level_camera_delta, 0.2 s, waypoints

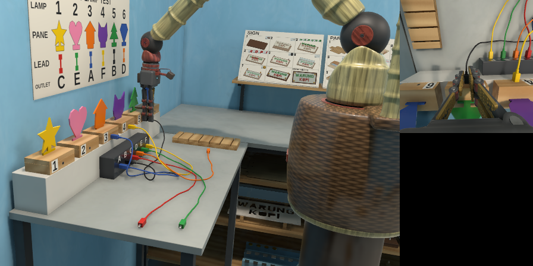R -176 347 1437, -1 100 0, -23 0 -97, 12. Base. Camera 471, 2 27 96, 100 -6 0

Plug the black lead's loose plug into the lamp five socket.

R500500500500500500510 B500500500
